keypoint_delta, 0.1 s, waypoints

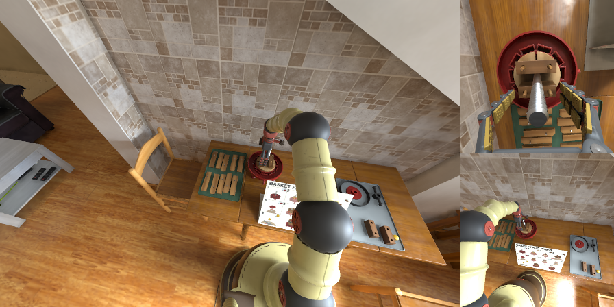R 219 854 630, -1 100 0, -20 -1 -98, 102. Base. Camera 1749, 0 79 61, 100 0 0

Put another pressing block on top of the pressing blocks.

R513468491514500496492500502 B501501500
